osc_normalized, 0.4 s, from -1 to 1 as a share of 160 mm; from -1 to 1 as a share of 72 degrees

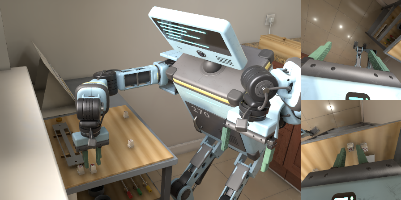R 622 -112 50, 0 0 -100, 96 -27 0, 31. L 421 323 229, 0 0 -100, 0 -100 0, 110. Base. Camera 1056 626 697, -62 -65 -43, -74 68 3

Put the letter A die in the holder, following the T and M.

[0.001, 0.002, -0.061, 0.000, 0.001, -0.003, 1.00, 0.000, 0.000, 0.000, 0.000, 0.000, 0.000, -1.00, 0.000, 0.000, 0.000]
